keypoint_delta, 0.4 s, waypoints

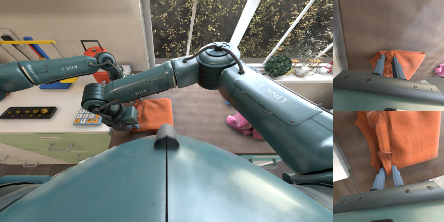R -138 416 217, 19 97 12, 98 -19 1, 21. L -146 418 372, 39 92 -7, 92 -39 2, 21. Base. Head 0 54. Camera 1237, 0 81 58, 100 0 0

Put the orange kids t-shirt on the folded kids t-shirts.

R477496500451498500475510500 L469495499491507501468506501 B500500500
